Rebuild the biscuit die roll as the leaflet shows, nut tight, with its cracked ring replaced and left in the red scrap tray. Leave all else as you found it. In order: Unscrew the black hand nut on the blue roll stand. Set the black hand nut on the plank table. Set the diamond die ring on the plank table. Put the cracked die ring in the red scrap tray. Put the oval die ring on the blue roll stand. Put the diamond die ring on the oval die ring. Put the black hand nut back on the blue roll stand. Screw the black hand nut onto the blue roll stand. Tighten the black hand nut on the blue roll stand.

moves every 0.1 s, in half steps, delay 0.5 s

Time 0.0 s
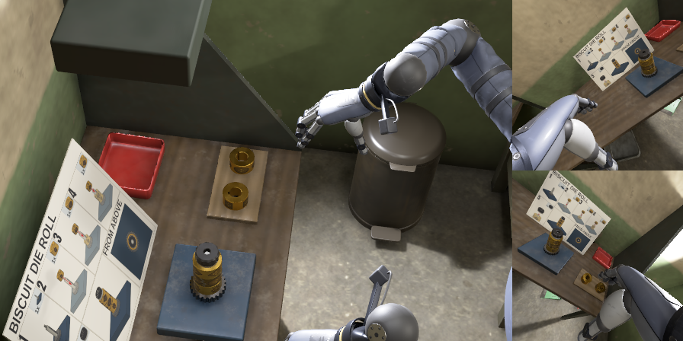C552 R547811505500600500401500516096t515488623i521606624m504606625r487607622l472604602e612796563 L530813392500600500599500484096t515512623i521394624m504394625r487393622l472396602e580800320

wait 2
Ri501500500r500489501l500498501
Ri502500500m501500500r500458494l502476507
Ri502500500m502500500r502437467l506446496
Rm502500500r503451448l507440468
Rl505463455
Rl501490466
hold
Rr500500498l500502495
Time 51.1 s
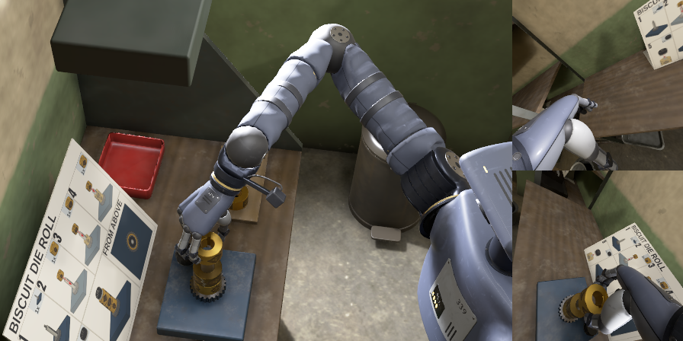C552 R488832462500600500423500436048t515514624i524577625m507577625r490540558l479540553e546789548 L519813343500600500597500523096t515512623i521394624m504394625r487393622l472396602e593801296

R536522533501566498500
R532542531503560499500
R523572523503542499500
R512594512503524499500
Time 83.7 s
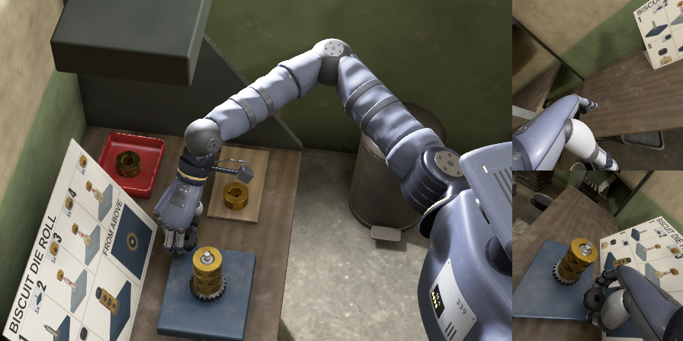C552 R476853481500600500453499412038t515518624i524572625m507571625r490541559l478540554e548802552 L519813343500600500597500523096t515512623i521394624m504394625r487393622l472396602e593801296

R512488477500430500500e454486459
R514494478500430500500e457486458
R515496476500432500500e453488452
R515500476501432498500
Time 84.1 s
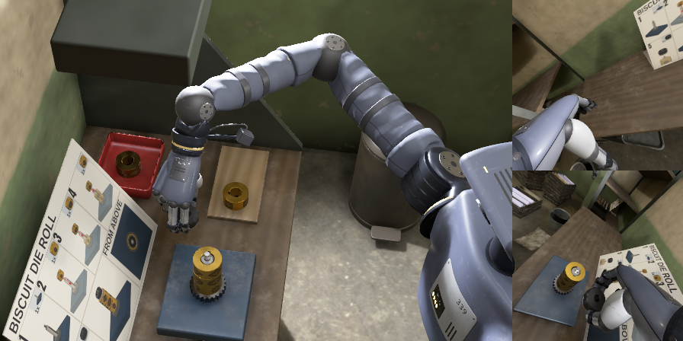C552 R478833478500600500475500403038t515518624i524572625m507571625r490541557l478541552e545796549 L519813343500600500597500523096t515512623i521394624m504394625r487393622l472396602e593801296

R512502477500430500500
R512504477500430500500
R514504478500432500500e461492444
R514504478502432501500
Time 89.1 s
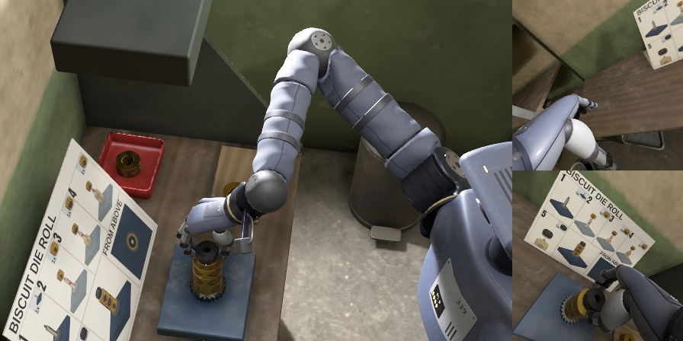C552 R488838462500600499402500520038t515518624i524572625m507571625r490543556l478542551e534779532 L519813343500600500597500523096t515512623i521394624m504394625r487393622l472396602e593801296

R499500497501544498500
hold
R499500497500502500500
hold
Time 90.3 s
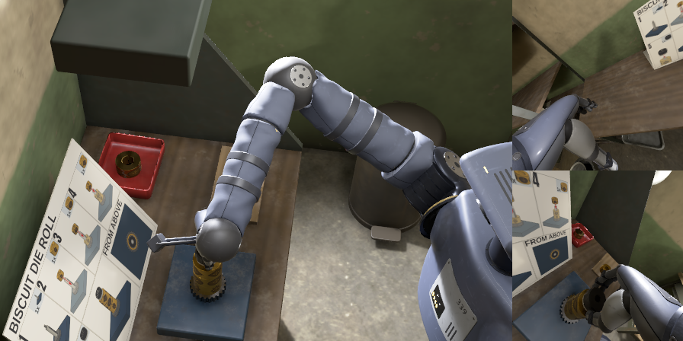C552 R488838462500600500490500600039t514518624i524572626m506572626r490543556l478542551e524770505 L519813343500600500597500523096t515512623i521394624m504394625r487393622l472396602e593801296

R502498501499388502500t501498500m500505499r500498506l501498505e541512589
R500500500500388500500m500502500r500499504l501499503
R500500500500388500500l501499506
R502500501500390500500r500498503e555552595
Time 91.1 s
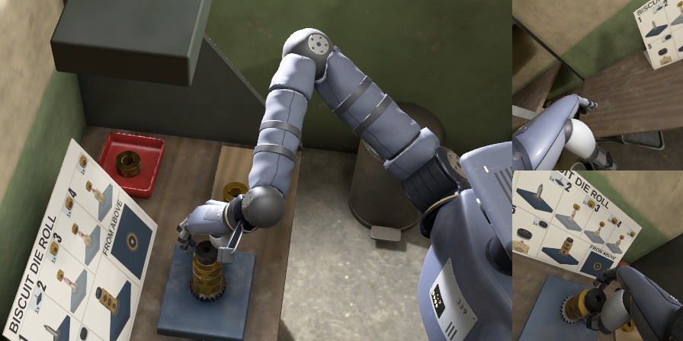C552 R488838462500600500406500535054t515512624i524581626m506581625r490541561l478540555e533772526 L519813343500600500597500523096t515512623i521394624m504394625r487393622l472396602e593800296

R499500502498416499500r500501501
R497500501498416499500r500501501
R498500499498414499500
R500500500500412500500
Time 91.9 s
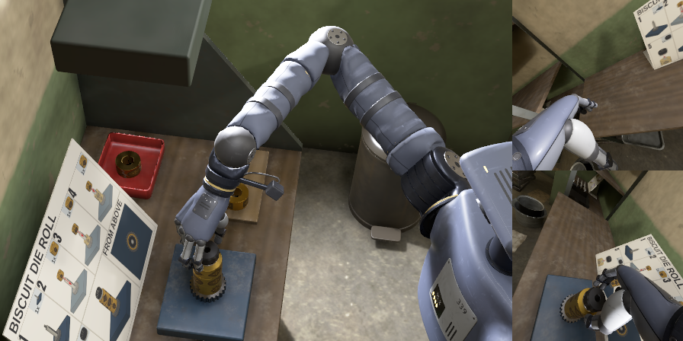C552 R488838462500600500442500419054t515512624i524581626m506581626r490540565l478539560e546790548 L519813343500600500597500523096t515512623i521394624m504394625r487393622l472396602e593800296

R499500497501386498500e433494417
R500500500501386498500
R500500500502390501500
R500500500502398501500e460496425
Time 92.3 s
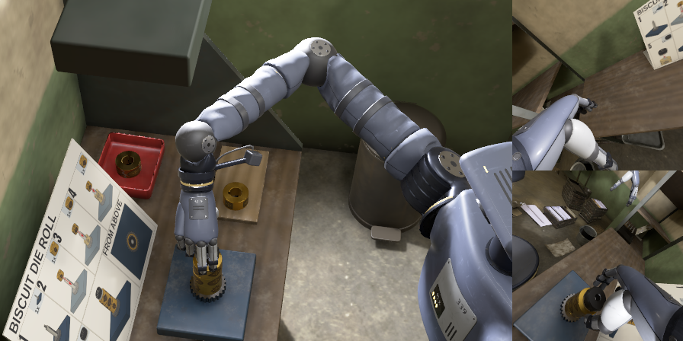C552 R488838462500600500515500401054t515512624i524581626m506581626r490540566l478539560e538793542 L519813343500600500597500523096t515512623i521394624m504394625r487393622l472396602e593801296

R500500500502414501500
R499498502503450499500
R499500502503482499500
hold
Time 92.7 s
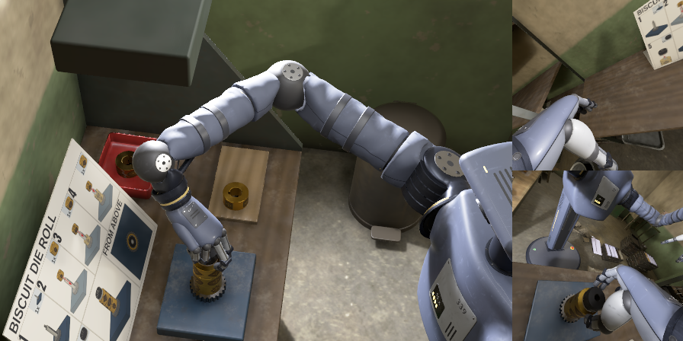C552 R488838462500600499583499444054t515512624i524581626m506581626r490540566l478539560e525792526 L519813343500600500597500523096t515512623i521394624m504394625r487393622l472396602e593800296

hold
hold
Rt500501500i499499500m500499500
R502500501501502503500t500510500i499491500m500490500
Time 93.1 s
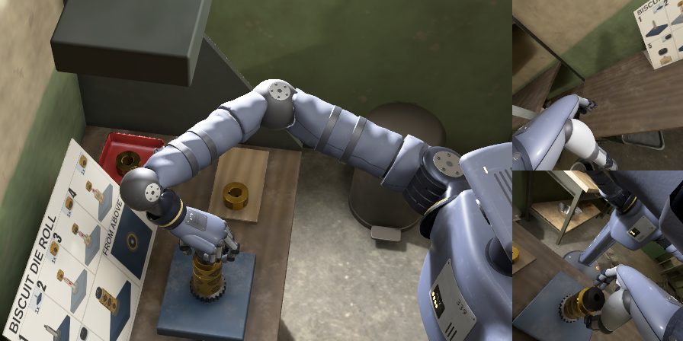C552 R488838462501600499600499491054t515512624i524581626m506581626r490540566l478539560e518792514 L519813343500600500597500523096t515512623i521394624m504394625r487393622l472396602e593801296

R502500501501506503500t500512500i500488500m500488500
R500500500500512500500t500511500i500487500m500487500
R500500500500522500500t501504499i500496499m500497498
R497500501500556500500t502517496i498491497m499492496r500500498l501501498e520498539
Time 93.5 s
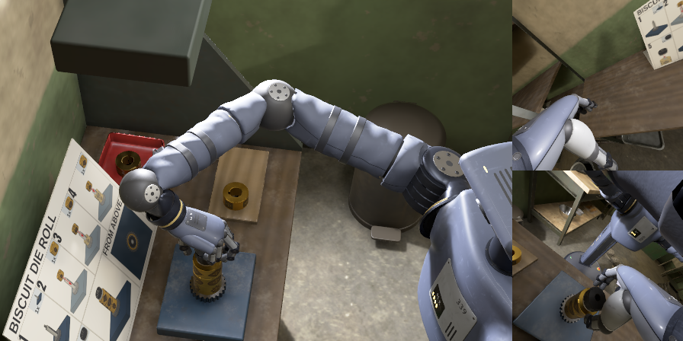C552 R488838462501600500600499492054t515512624i524581626m506581626r490540566l478539560e518792513 L519813343500600500597500523096t515512623i521394624m504394625r487393622l472396602e593801296

R497502501500592500500t504530491i498486495m499487494r500500497
R499500502499608502500t504532490i498483495m499485494l501500497e546498580
R499498502499612502500t503532490i498481495m500483494r500500497l500500497
R500498500497614501500m500483495r500500497
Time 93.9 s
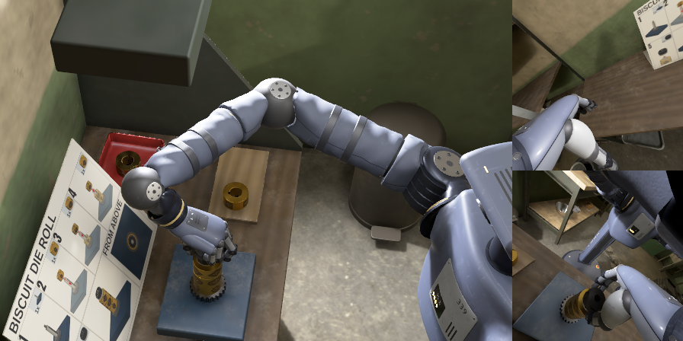C552 R488838462500600500599500486040t514518625i524573627m507573627r490540566l478539560e518792514 L519813343500600500597500523096t515512623i521394624m504394625r487393622l472396602e593801296

R500498500497614501500r500500497l500500498e569500579
R499498502497610501500t504532490i497482496r500500497l501501498
R500498500497606501500e563488552
R500500500500598500500r499501498l500501498
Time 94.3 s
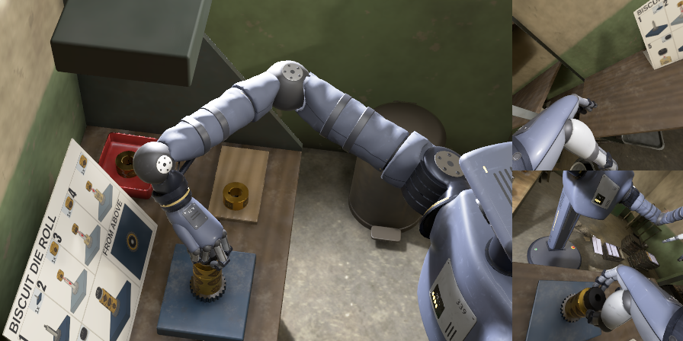C552 R488838462499600501570501429038t515520624i524574625m506573625r490540563l479539557e525792526 L519813343500600500597500523096t515512623i521394624m504394625r487393622l472396602e593801296

R500500500500590500500
R500500500499584502500e525480513
R500500500499584502500r500501499l500501498
R500500500500584500500e496486494
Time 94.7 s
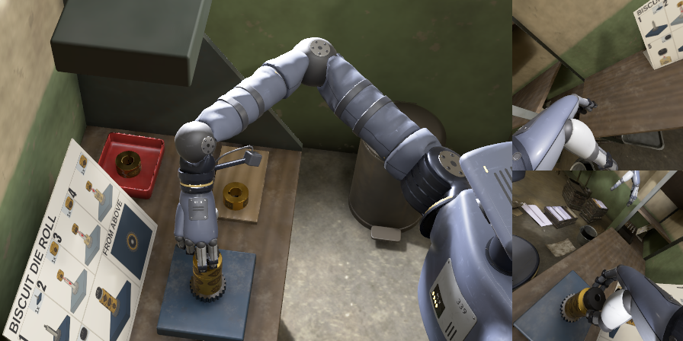C552 R488838462500600501496501400038t514520624i524573625m506573625r491540559l479540554e538792542 L519813343500600500597500523096t515512623i521394624m504394625r487393622l472396602e593800296

R500500500500586500500e479496483
R498500499500592500500r500501499
R498500499500598500500
R498500499500606500500
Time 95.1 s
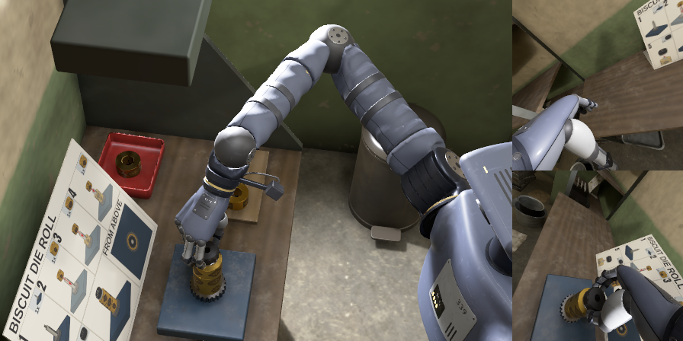C552 R488838462500600501436500423038t515520624i524573626m506573625r490541558l478541552e546789548 L519813343500600500597500523096t515512623i521394624m504394625r487393622l472396602e593801296

R498500499500612500500
R498500499500614500500e442452402
R498500499502612501500
R498498499502612501500e454474403
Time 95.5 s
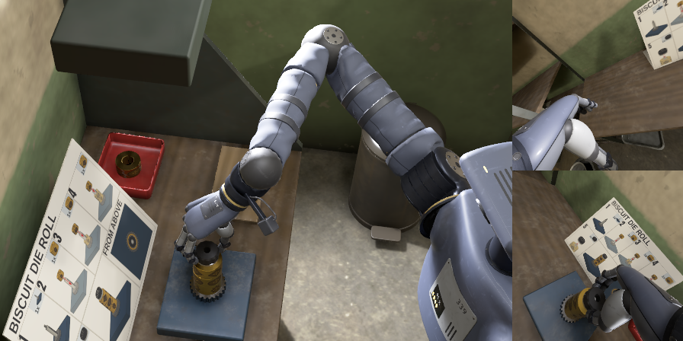C552 R488838462500600500402500478038t515520624i524573626m506573625r490542556l478542551e543786544 L519813343500600500597500523096t515512623i521394624m504394625r487393622l472396602e593801296

R500500500501610498500e467472408
R500500500501602498500e480470418
R500498500501584498500t507533490r500501500e487478438
R498498499500548500500
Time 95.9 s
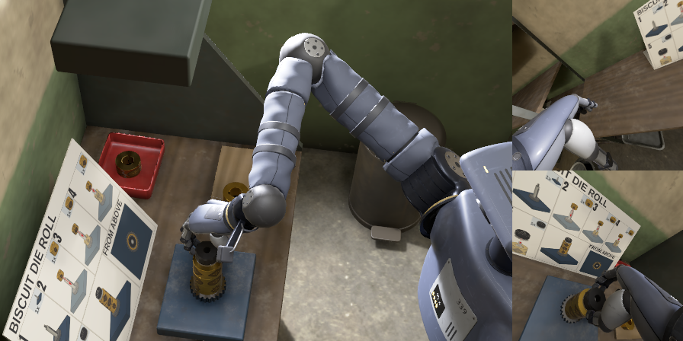C552 R488838462500600499417500555038t514519624i524572626m506572625r490542556l478542551e532777528 L519813343500600500597500523096t515512623i521394624m504394625r487393622l472396602e593800296

hold
hold
hold
Rt504523495i498489498m500490497
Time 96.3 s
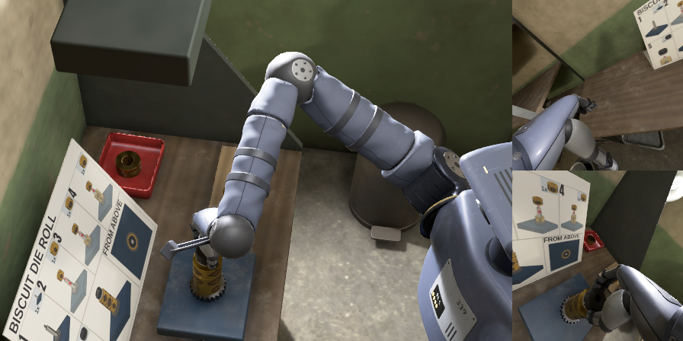C552 R488838462499600500477500597038t513519624i524572626m506572625r490542556l478542551e525770509 L519813343500600500597500523096t515512623i521394624m504394625r487393622l472396602e593801296

R498498499499498497500t501505499i500497499m500497499
R498498499499492497500t500499500i500501500m500501500
R498500499500480500500t500498500i500502500m500502500
R499500497500444500500t500497500i500503500m500503500
R501500498501410498500t500496500i500505500m500505500r500499501l500500501e526496557
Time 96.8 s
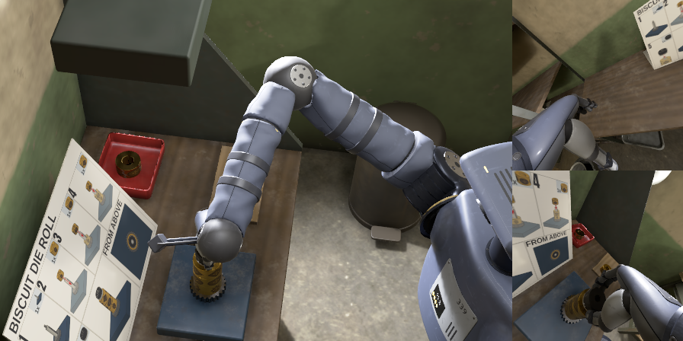C552 R488838462499600500490500600038t514519624i524573626m506572626r490543556l478542551e524769505 L519813343500600500597500523096t515512623i521394624m504394625r487393622l472396602e593800296

R502500501501392498500t501495500i500506500m500507500r500498503l500498504
R501500503500388500500t501497500m500504500r500497504l501497504e542514591
R502500501498388499500t501499500r500499506l500499504
R502500501498388499500r500500504l500500503
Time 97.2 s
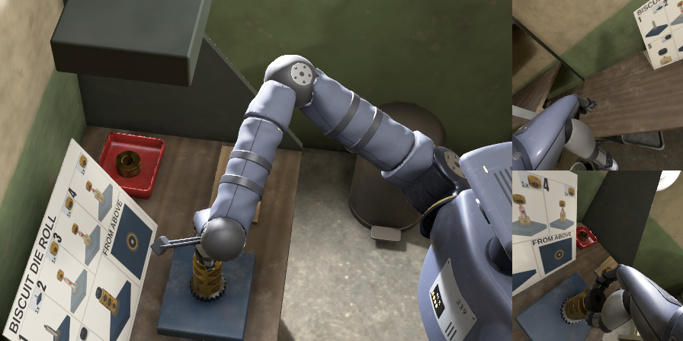C552 R488838462499600500479499598043t514516624i524575626m506575626r490543556l478542551e524769506 L519813343500600500597500523096t515512623i521394624m504394625r487393622l472396602e593800296

R502500501500390500500r500500502l500500502e555552597
R500500500500394500500t500501500r500500502l500500502
R500500500498402499500
R499500502498410499500r500500502l501500502e536546548
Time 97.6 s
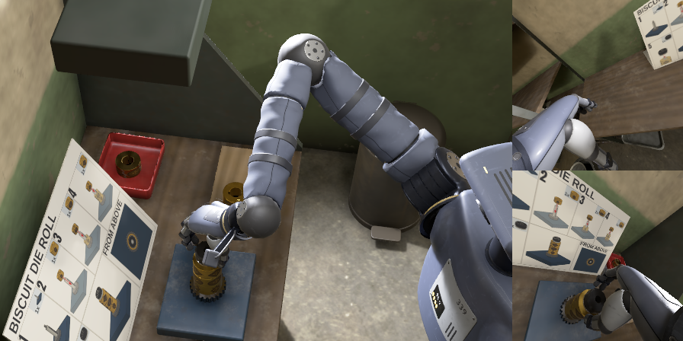C552 R488838462500600500416500553054t515512624i524581626m506581626r490540560l479539554e531770521 L519813343500600500597500523096t515512623i521394624m504394625r487393622l472396602e593801296

R499500502498414499500r500500502
R500500500498416499500
R498500499498416499500l500500501
R497500501498416499500
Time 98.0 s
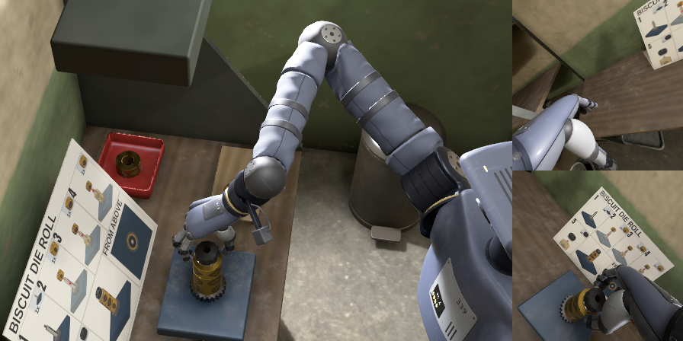C552 R488838462500600501403500477054t515512624i524581626m506581626r490540564l478539557e541780541 L519813343500600500597500523096t515512623i521394624m504394625r487393622l472396602e593800296

R499500502498414499500
R500500500500408500500
R500500500500398500500e447504456
R498500499501392498500
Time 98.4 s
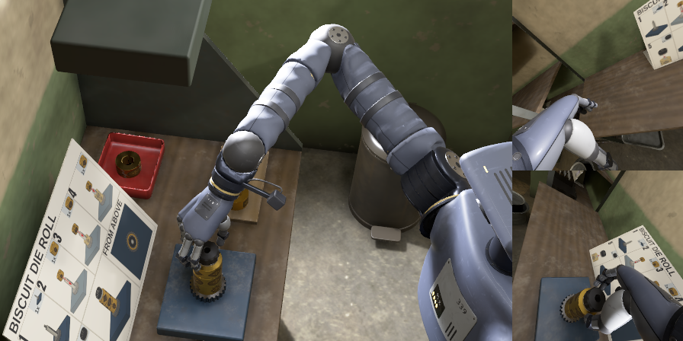C552 R488838462499600501435500424053t515513624i524581626m506581626r490540566l479539559e546789548 L519813343500600500597500523096t515512623i521394624m504394625r487393622l472396602e593801296

R499500497501388498500
R501502498500386500500e434498420
R500502500500388500500
R500500500502390501500e447494415
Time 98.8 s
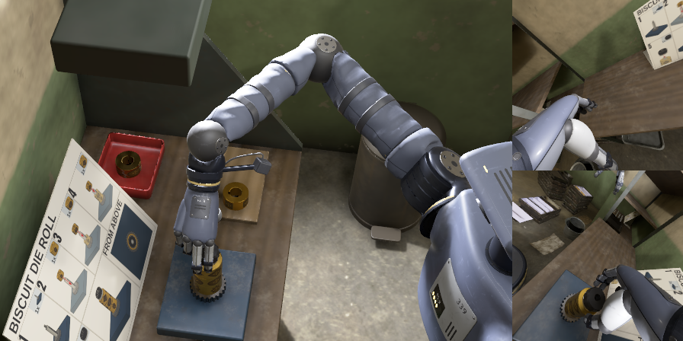C552 R488838462499600501496501400053t515513624i524581626m506581626r490541566l479539560e541792545 L519813343500600500597500523096t515512623i521394624m504394625r487393622l472396602e593801296

R500500500503398499500
R500500500503414499500
R499500502502450501500e485492463
R501500503504482502500
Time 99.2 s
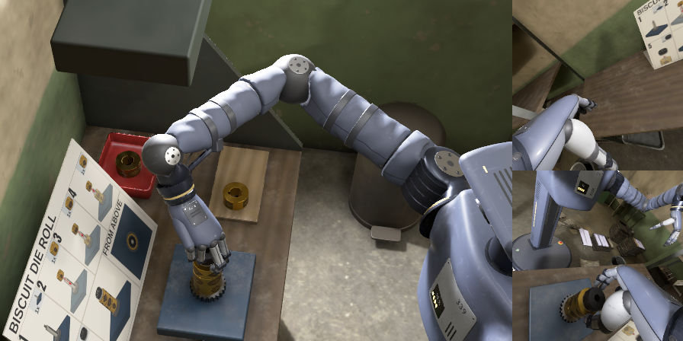C552 R488838462499600499570500429053t515513624i524581626m506581626r490541566l479539560e528793531 L519813343500600500597500523096t515512623i521394624m504394625r487393622l472396602e593800296

hold
hold
hold
hold
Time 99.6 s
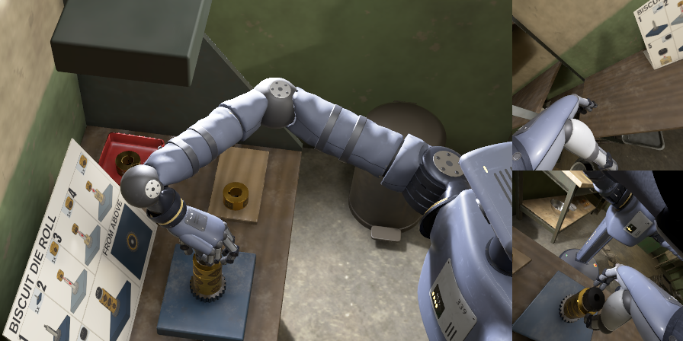C552 R488838461501600499599499488053t515513624i524581626m506581626r490541566l479539560e519793515 L519813343500600500597500523096t515512623i521394624m504394625r487393622l472396602e593800296

hold
R497502501
hold
R500500500
hold
Rt500501500i500499500m500498500
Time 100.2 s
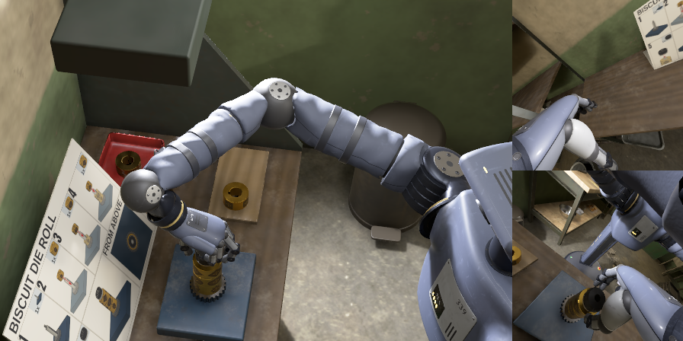C552 R488838462500600500600500491053t515513624i524581626m506581626r490541566l479539560e518791514 L519813343500600500597500523096t515512623i521394624m504394625r487393622l472396602e593801296

Rt500509500i500491500m500490500
R500500500500502500500t500512500i500488500m500487500
R500500500500508500500t500511500i500487500m500488500
R500500500500516500500t500500499i500498500m500498499
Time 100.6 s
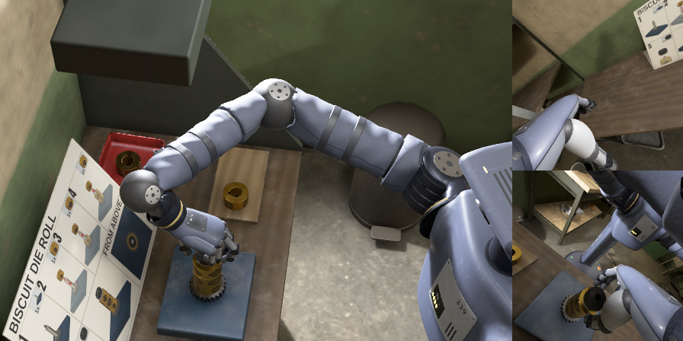C552 R488838462500600500600500491053t515513624i524581626m506581626r490541566l479539560e518792513 L519813343500600500597500523096t515512623i521394624m504394625r487393622l472396602e593801296

R499502502499542502500t501514497i499493498m500493496r500500498l500500498
R497502501499580502500t503527493i498488496m500487494r500500497
R499500502500604500500t504533490i497483495m500483494l501500497e542502576
R499500502498612499500r500500497
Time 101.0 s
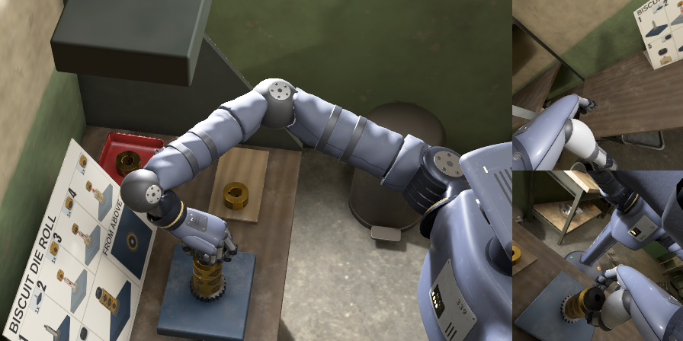C552 R488838462500600500600500490040t515519625i524574626m506574627r490541566l479539560e518792513 L519813343500600500597500523096t515512623i521394624m504394625r487393622l472396602e593801296

R500500500497614501500t504532490i498482496m499482494r500500497l501501498e565498588
R500498500499614502500l500500498
R500500500499612502500r500500497l500500498
R499500502497610501500e566494560
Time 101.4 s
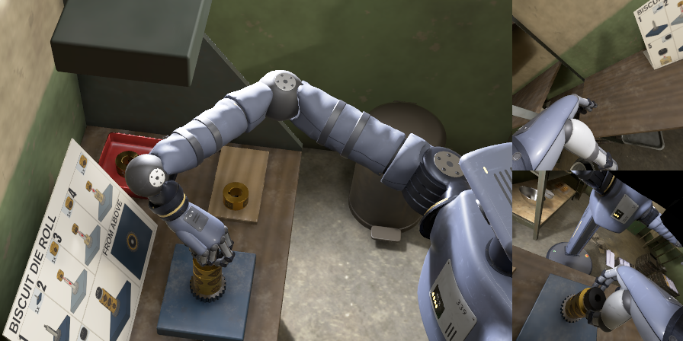C552 R488838462500600501587501451038t514520624i524573625m506573625r490541564l479539558e521793520 L519813343500600500597500523096t515512623i521394624m504394625r487393622l472396602e593801296

R499498502497602501500t504533490r499500497l500501498
R500500500497592501500e544482529
R498500499499586502500
R498500499500584500500m500483494r500501499l500501498
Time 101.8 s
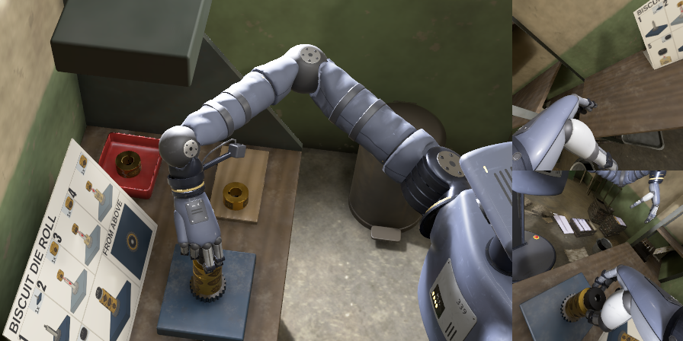C552 R488838462500600501533501406038t515520624i525573626m505573625r491540561l479540555e533792537 L519813343500600500597500523096t515512623i521394624m504394625r487393622l472396602e593801296

R500500500500584500500
R500500500500584500500e487496490
R500500500500590500500r500501499
R498500499499596502500
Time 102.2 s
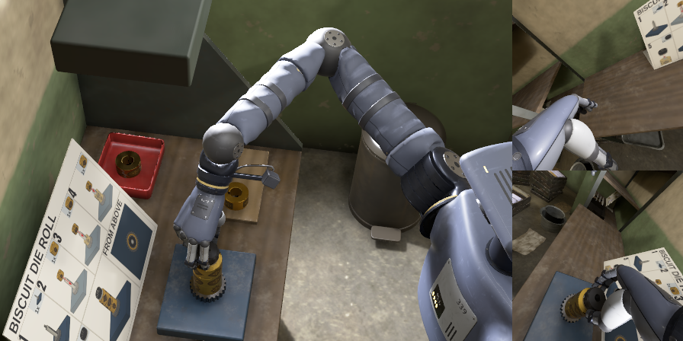C552 R488838462500600500453500412038t515520624i525573626m505573625r490540558l478541553e545790547 L519813343500600500597500523096t515512623i521394624m504394625r487393622l472396602e593801296

R498500499499602502500
R498500499500608500500
R498500499500612500500e441450403
R498500499500614500500
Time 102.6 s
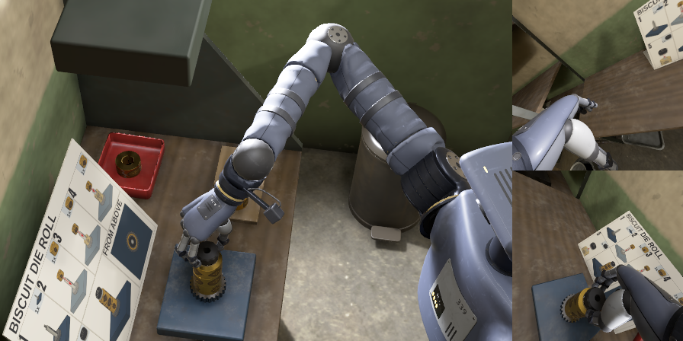C552 R488838462500600500411501455038t515520624i525573626m506573625r490541557l478541551e545787547 L519813343500600500597500523096t515512623i521394624m504394625r487393622l472396602e593801296

R498500499500614500500
R498500499501612498500e460474405
R500500500501604498500e476468414
R500500500501594498500e485472427
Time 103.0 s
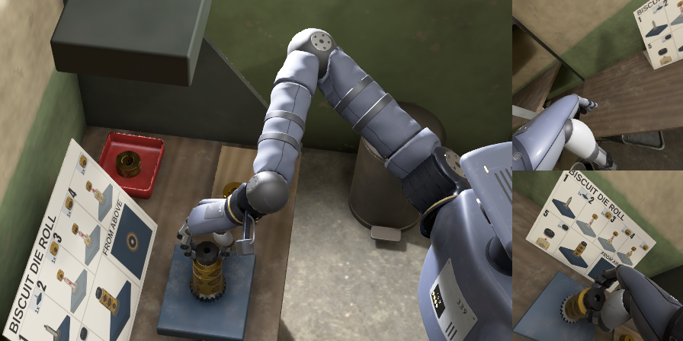C552 R488839462500600500404500529038t515520624i525572626m506572625r490542556l478541551e536780535 L519813343500600500597500523096t515512623i521394624m504394625r487393622l472396602e593800296

R500498500501564498500
hold
Rt506533489i497483495r500501499
hold
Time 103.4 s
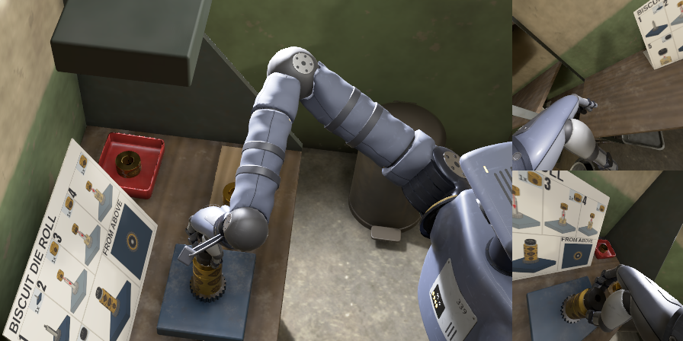C552 R488839462499600499455500589038t514520624i525572626m505573625r490542556l478541551e526773515 L519813343500600500597500523096t515512623i521394624m504394625r487393622l472396602e593800296

Rt505528492i497485496m500486495
Rt501512498i499494499m500494499
R498498499500498500500t499499500i501500500m500501500r500499500
R498500499500494500500t499498500i501502500m500502500
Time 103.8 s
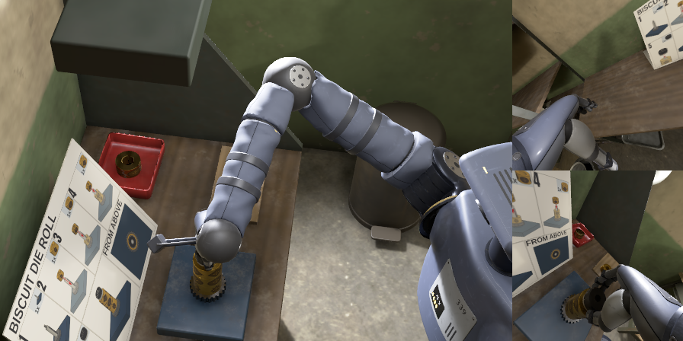C552 R488839462500600500491500600038t514520624i525572626m505573626r490542556l478541551e524770506 L519813343500600500597500523096t515512623i521394624m504394625r487393622l472396602e593801296

R500500500500486500500t500498500i500503500m500503500
R500500500500452500500t500497500i500504500m500503500
R500500500500414500500t500493500i500507500m500507500r500498502l500499503e524494551
R502500501500394500500t501495500i499505500m501505500r500499506
